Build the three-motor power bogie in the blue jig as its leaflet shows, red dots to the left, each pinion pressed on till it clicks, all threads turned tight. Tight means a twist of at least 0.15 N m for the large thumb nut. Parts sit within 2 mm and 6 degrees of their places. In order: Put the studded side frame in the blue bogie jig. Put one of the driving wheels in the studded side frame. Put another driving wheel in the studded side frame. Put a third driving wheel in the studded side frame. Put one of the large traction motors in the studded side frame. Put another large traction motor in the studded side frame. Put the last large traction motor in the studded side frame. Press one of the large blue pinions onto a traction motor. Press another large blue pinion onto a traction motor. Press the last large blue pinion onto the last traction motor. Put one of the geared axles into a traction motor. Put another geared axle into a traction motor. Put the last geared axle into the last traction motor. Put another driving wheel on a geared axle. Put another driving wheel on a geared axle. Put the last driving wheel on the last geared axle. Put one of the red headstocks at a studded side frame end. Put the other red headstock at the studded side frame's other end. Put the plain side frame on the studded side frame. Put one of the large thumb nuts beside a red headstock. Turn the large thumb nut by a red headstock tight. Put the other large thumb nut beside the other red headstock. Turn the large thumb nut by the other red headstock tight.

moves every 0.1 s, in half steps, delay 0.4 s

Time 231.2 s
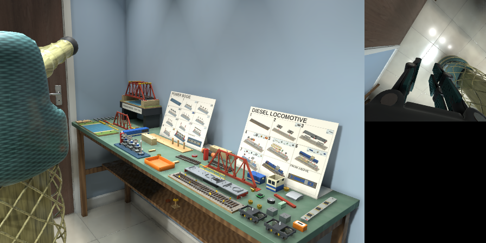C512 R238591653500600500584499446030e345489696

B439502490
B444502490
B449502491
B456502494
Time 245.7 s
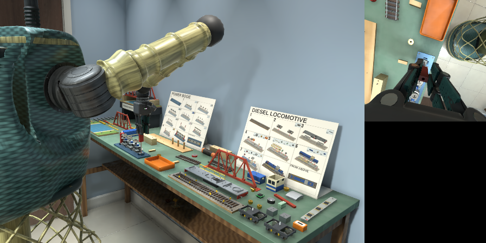C512 R452593617500600500422499438021e525474542

R499504497
R501504498
R503504499
hold
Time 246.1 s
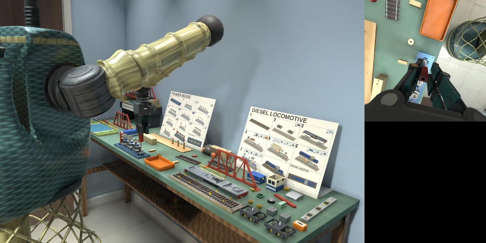C512 R452593616500600500422500438021e525474542

R501498503
R499498502
hold
R498500499
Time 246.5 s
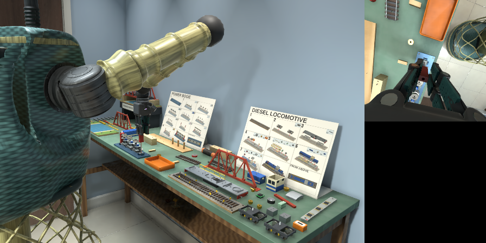C512 R453594616500600500422499438021e526474542

hold
hold
hold
hold
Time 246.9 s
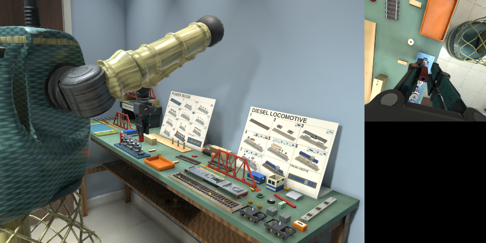C512 R452594616500600500422500438021e525474542

hold
R499502502
R499504502
R500504500
R500502500
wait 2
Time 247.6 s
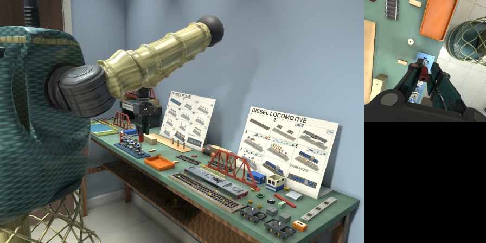C512 R452594616500600500422499438021e525474542

R500516500
R500532500
R500544500
R499546502
R500544500
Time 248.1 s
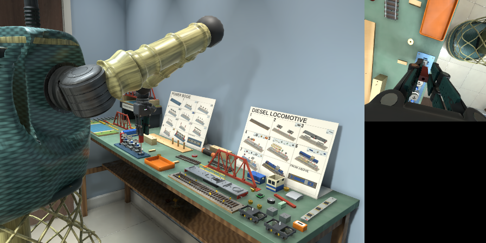C512 R452595616500600500422500438021e525475543

R500536500
R500524500
R500514500
R500506500
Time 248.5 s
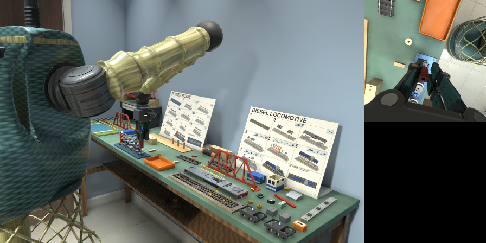C512 R452604616500600499422499438021e525480547

hold
hold
R499502502500500500510
R499502502500500500509
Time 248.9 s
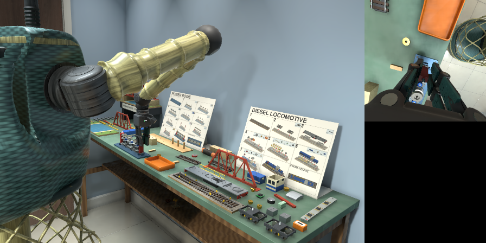C512 R452609616500600500422500438021e525482548

hold
hold
R500490500
R500474500
R501452498
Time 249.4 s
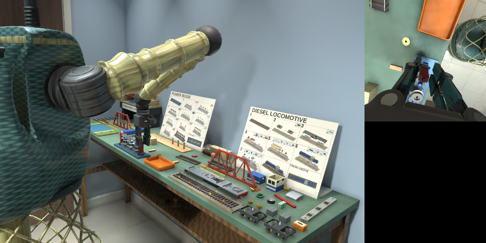C512 R452609617500600500422500438030e524483548

R504430493
R517432478500496500524
R537458456500492500500
R558482434500488500500
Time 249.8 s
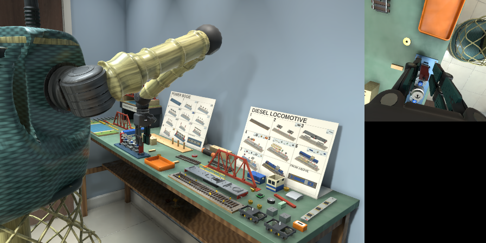C512 R452604616500600500422500438030e525479546

R575494418498482499500
R581498408498478499500
R581500403500478500500
R583500404500478500500
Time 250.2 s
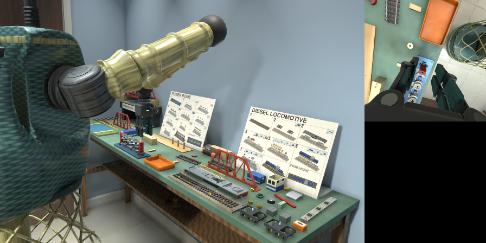C512 R458594610500600500424500435054e532473533

R583502404498476499500
R582500406498474499500
R582500406498474499500e543526365
R583500404498474499500
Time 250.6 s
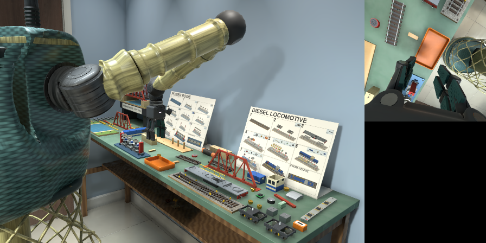C512 R476593590500600501436501424054e546473508

R584502405498472499500
R583500407498472499500
R582500406498472499500
R581500408498472499500
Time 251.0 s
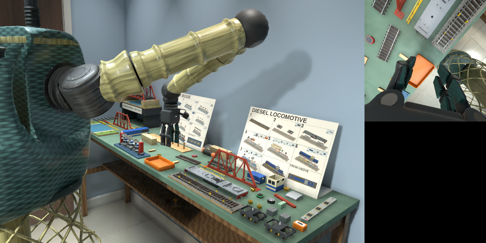C512 R494593569500600501451501413054e555478477

R579502411498472499500e492572353
R574502416497474498500e486582360
R570500422498476496500
R565500427499476497500
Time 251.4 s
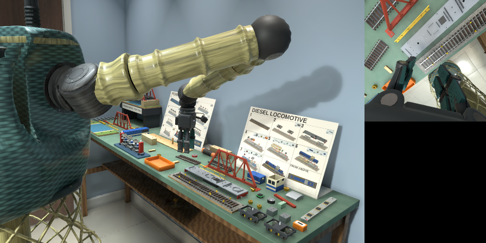C512 R512593548499600501471501404054e557489442

R562500427498478499500
R563500430498478499500
R565502431497478498500e455616414
R575502425498476496500e445610422
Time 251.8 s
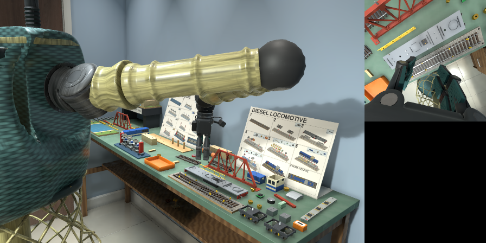C512 R530593528499600501492501400054e553510412

R589500422499474497500
R602500427498472499500
R612500442497472498500
R620500460497474498500
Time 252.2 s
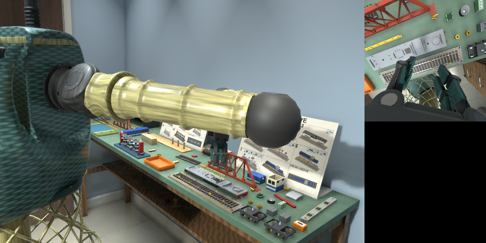C512 R542593515499600501507501400054e542536392

R625500475499474497500
R626498485499474497500
R627498488498474496500
R627496492499476497500
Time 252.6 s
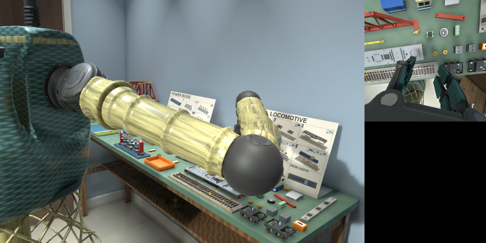C512 R565593501499600501528501404054e534547385

R629496493499476497500
R630496491499478497500
R625498491499480497500
R612502493500482496500
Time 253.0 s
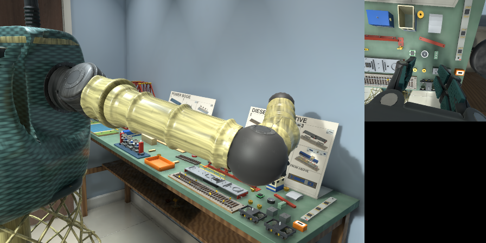C512 R595594497499600500548501412054e540538390

R595510495500484496500
R561536498
R529558503
R506554506
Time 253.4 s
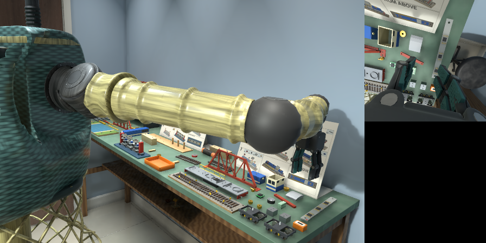C512 R619594495498600500560501420054e548523401

R496536507
R490514506
hold
hold
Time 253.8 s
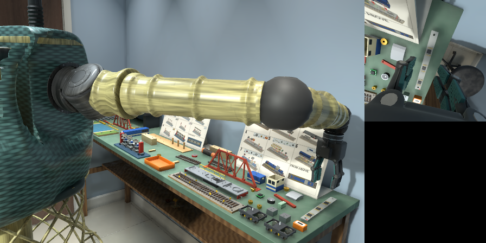C512 R632606494499600500564501423054e551517408

hold
R491498504
hold
hold
